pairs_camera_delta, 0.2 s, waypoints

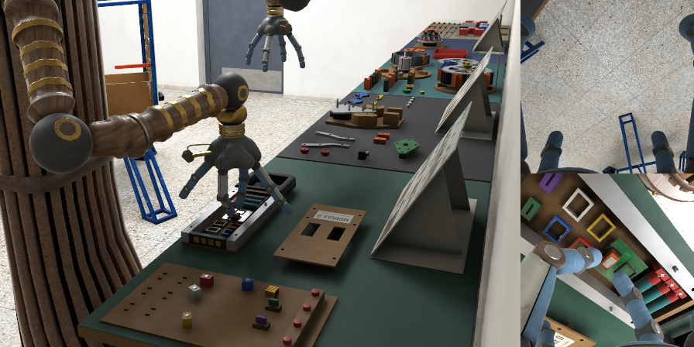R -62 78 1447, 2 94 35, 37 -33 87, 25, tips 0 -23 179, 139 0 164, 0 22 178, -137 0 165. L 56 -428 2312, 1 94 35, -35 33 -88, 195, tips 0 110 179, 110 0 179, 0 -110 179, -110 0 179. Base. Camera 619, -1 -94 -35

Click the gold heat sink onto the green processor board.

R: position x=+7 y=-3 z=-31 rotation rx=+0.4 ry=+0.3 rz=+0.5 grip=-1 thumb thumb_x=+0 thumb_y=+0 thumb_z=-1 index index_x=+7 index_y=+0 index_z=-6 middle middle_x=+0 middle_y=+0 middle_z=+1 ring ring_x=-9 ring_y=+0 ring_z=-8 | L: position x=+0 y=+0 z=+0 rotation rx=+0.0 ry=+0.0 rz=-0.1 | base forward=+0 left=+0 turn_left=+0.0
